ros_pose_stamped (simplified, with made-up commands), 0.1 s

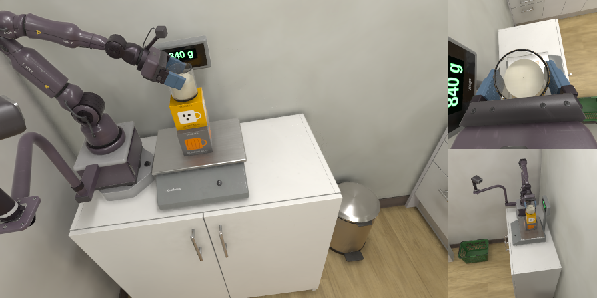R 301 -2 376, 79 0 -61, 0 -100 0, 79. Camera 407 -750 758, -2 73 -68, 99 -10 -13
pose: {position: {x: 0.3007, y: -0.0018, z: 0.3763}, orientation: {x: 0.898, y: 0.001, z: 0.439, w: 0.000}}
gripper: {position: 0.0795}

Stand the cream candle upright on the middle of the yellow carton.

pose: {position: {x: 0.2997, y: -0.0017, z: 0.3713}, orientation: {x: 0.898, y: 0.001, z: 0.439, w: 0.000}}
gripper: {position: 0.0691}
